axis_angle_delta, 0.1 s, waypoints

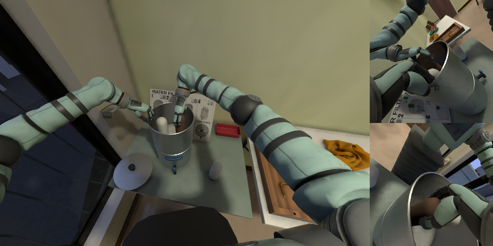R 513 -61 307, 0 0 -100, -86 52 0, 44, tips 11 11 104, 18 66 105, 3 69 106. L 511 87 328, 0 -14 -99, -1 99 -14, 0, tips 13 -35 104, 18 -44 105, 3 -43 105. Base. Camera 105 -12 728, 67 -11 -73, -16 -99 1

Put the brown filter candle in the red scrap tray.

right position: 0.0 0.0 0.0; rotation: -0.28 0.07 -0.96 0.6; gripper: 2.9; thumb: 0.2 1.9 -0.3; index: -0.1 -0.8 -0.1; middle: 0.1 -1.0 -0.2
left position: 0.0 0.0 0.0; rotation: 0.44 -0.41 0.80 0.2; thumb: 0.4 -3.8 -2.6; index: -0.2 2.7 -1.8; middle: 0.2 1.9 -1.3
base: 0.0 0.0 0.0
